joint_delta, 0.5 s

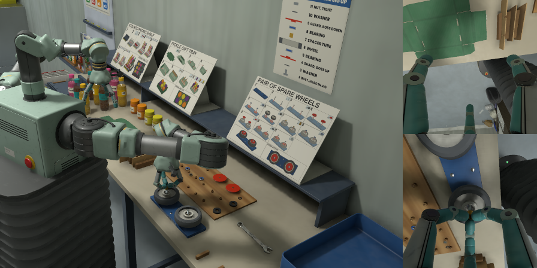R joints 89 68 -105 139 -132 95 109, 317 -295 70, 0 0 -100, -41 91 0, 7, tips 0 -11 132, 10 6 132, -10 6 132. L joints 108 40 -95 104 -113 114 -64, 478 192 250, 0 0 -100, 0 -100 0, 142, tips 0 82 147, 71 -41 147, -71 -41 147. Torso joints 409. Base. Camera -640 -1026 923, 76 46 -46, 54 -84 4

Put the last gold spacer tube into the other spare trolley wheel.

R484498495494487488506493t500504498i494497496m506497496 B500500500
